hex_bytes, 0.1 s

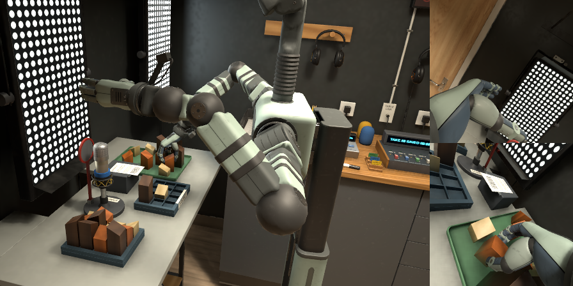R -151 655 1362, 8 99 -10, -98 6 -17, 34, tips 13 16 105, 20 62 105, 5 63 105, -8 34 54. L -224 195 777, -36 9 93, 93 4 36, 81, tips 13 10 103, 18 -89 104, 3 -89 105, -11 -90 102. Base. Camera 710, 3 38 92, 100 -7 0

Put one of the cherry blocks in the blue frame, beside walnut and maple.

8047FF7E5800800800C4A8018167F37FD7F07FD8017E27F2800800800800800800800800800000800800800800800800800800800800800800800800800
